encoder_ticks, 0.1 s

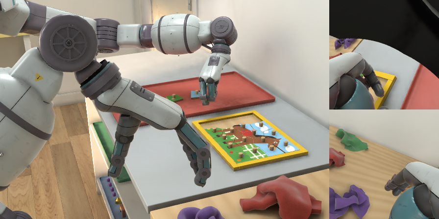R joints 63 54 -7 118 53 -98 27, 682 -398 263, 0 0 -100, 100 0 0, 119, tips 21 -14 152, 30 130 154, 6 130 155. L joints 81 49 -44 72 101 -94 -88, 747 374 50, 0 -4 -100, 23 97 -4, 9, tips 24 -37 133, 26 -79 135, 9 -54 92. Torso joints 410. Base. Camera 787 -1025 654, -13 90 -41, 99 12 -4
2762,2659,1964,3396,2650,936,2357,119,21,-14,152,30,130,154,6,130,155,2964,2600,1549,2871,3202,973,1050,9,24,-37,133,26,-79,135,9,-54,92,410,0,0,2048

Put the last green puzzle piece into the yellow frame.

2764,2659,1963,3396,2650,934,2358,119,21,-14,152,30,130,154,6,130,155,2936,2652,1557,2904,3230,938,999,9,24,-37,133,26,-79,135,9,-55,92,410,0,0,2048
